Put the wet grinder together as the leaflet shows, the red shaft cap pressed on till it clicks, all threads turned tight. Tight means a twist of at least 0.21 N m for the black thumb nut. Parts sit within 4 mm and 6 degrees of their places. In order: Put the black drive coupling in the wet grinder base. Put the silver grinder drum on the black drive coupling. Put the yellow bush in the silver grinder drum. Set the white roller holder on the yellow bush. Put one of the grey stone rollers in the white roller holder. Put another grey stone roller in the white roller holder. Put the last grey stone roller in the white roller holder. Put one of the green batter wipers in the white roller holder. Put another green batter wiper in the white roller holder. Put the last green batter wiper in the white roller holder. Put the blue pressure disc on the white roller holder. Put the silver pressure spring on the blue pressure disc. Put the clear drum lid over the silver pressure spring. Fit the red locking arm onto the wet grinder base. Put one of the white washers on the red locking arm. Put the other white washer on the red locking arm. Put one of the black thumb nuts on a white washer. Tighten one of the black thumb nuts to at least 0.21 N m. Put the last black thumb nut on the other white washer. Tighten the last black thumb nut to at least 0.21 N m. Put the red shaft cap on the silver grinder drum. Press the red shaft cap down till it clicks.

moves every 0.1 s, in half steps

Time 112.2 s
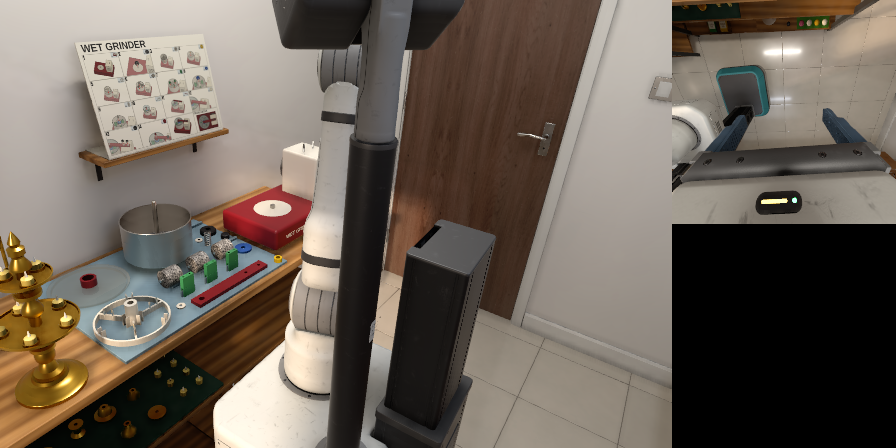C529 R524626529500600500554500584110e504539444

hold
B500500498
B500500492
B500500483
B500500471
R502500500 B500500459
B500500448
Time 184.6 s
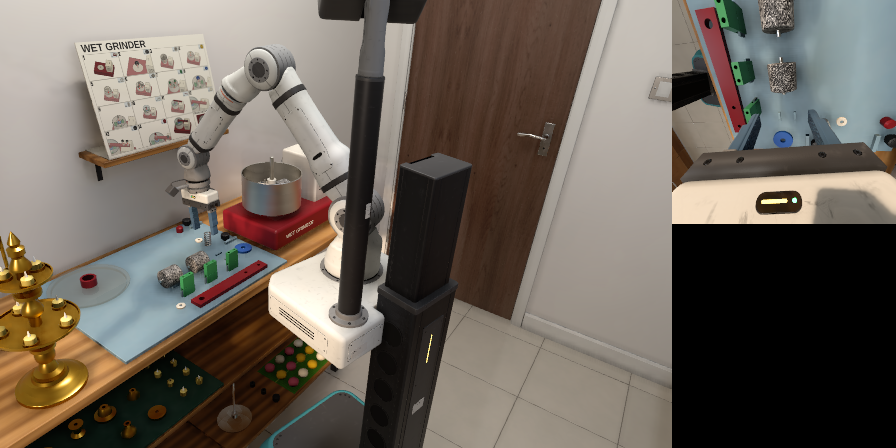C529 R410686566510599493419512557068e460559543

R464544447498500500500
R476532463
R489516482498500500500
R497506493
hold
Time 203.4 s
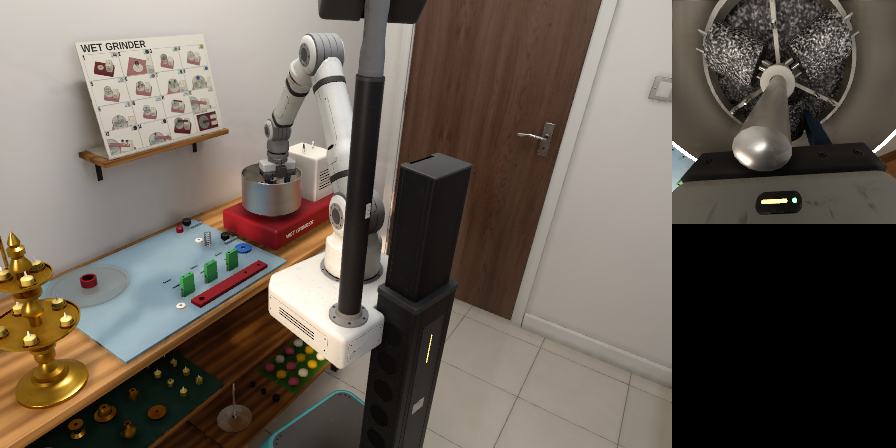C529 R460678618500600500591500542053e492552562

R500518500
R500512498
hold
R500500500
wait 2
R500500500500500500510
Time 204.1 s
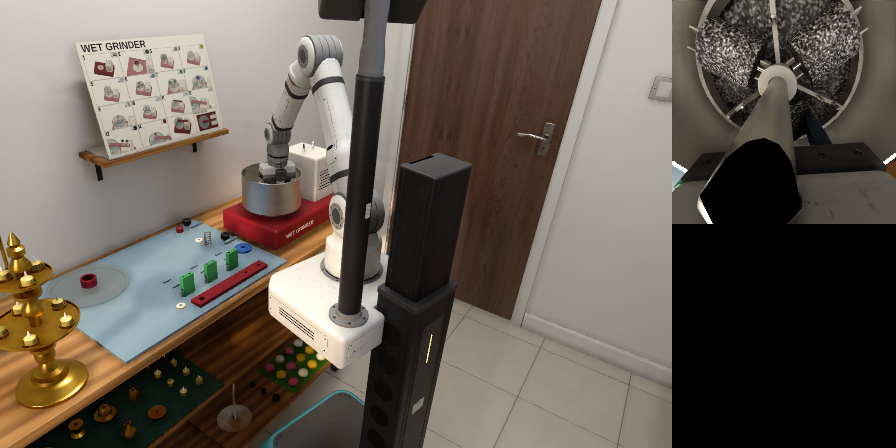C529 R460680618500600500591500542053e491553563

R500500500500500500509
hold
hold
hold
hold
R500472500
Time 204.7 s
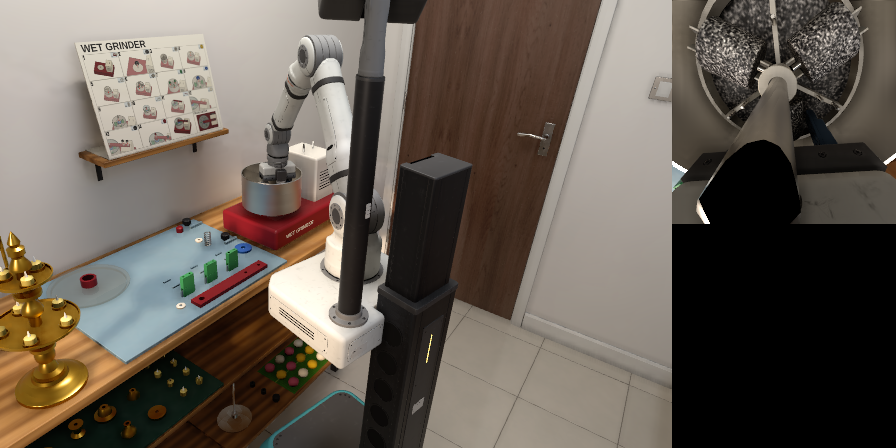C529 R460680618500600500591500542062e491553563

R500444500
R500416500
R500408498500500500497
R499406496500502500500
R498414489500504500493
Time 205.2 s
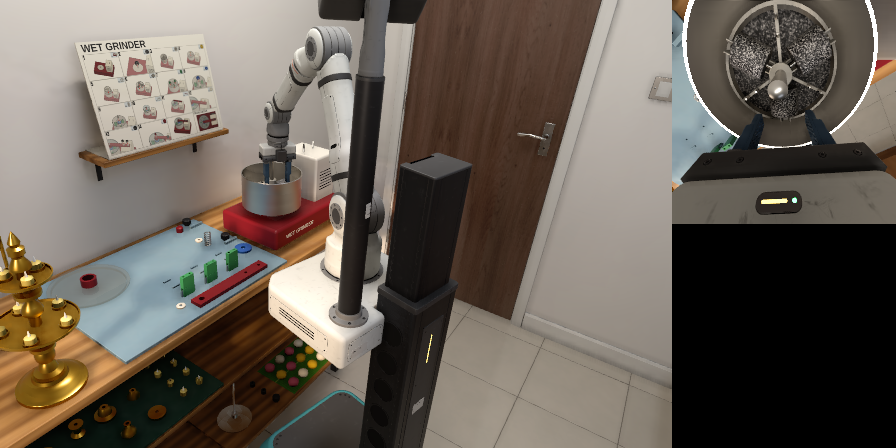C529 R460661618500600500591500541059e496547553

R489436470500514500500
R478462450500524500494
R468494429498534500500
R463516421498538500494
R461536418500542500500
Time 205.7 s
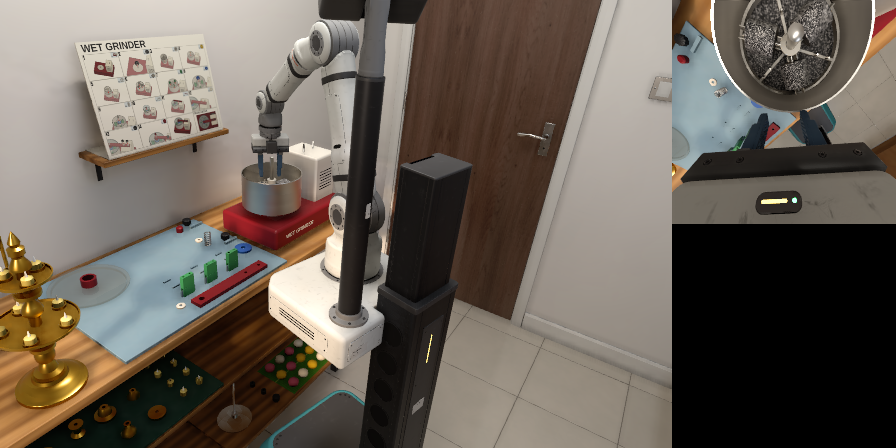C529 R454654605500600500598500520043e498542543

R459548418500542500494
R459558420500542500500
R458566424498542500493
R458568424500542502500
R458570424500542502500
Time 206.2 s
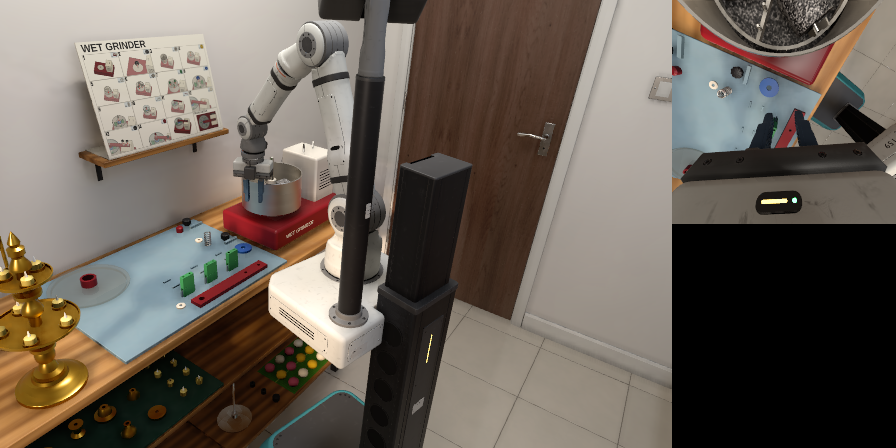C529 R444669585501600500599499484030e491543540

R459570422500542500500
R458572424498542500500
R460570426498540502500
R463566431500538502500
R471552446500530502500
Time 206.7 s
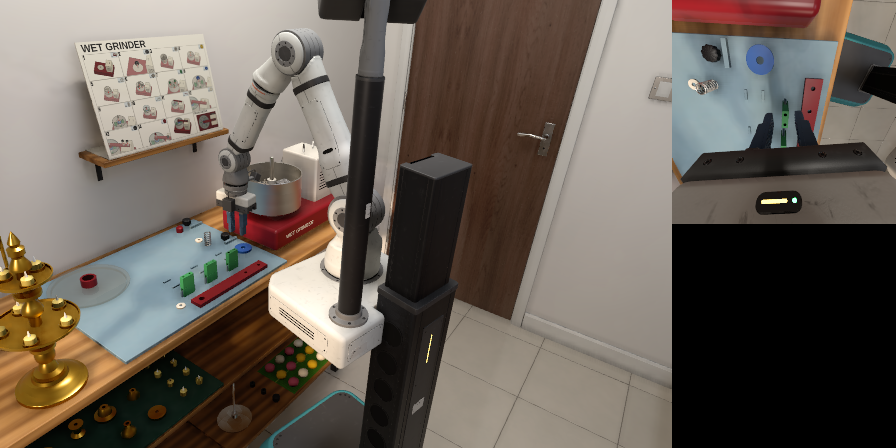C529 R434686566501600500587499451030e476549540

R478538462500522500500
R491520482
R497508493
R500500500
hold
hold
